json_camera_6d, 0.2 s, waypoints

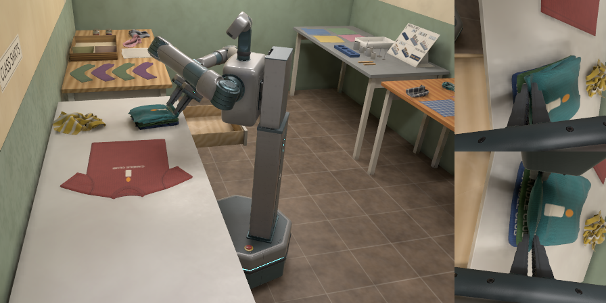R -331 -273 2434, -58 80 14, -71 -41 -57, 8. L -279 -214 2332, -61 77 19, -69 -40 -59, 7. Base. Camera 1805, 4 -87 -49
{"right": {"position": [-0.331, -0.273, 2.434], "rotation": [0.406, 0.427, -0.808, -0.708, -0.412, -0.574], "gripper": 0.008}, "left": {"position": [-0.279, -0.214, 2.332], "rotation": [0.383, 0.492, -0.782, -0.695, -0.404, -0.595], "gripper": 0.007}, "base": [0.000, 0.000, 0.000]}

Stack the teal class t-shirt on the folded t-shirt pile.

{"right": {"position": [-0.324, -0.280, 2.434], "rotation": [0.404, 0.432, -0.806, -0.740, -0.364, -0.566], "gripper": 0.007}, "left": {"position": [-0.273, -0.220, 2.331], "rotation": [0.386, 0.487, -0.784, -0.733, -0.355, -0.581], "gripper": 0.004}, "base": [0.000, 0.000, 0.000]}
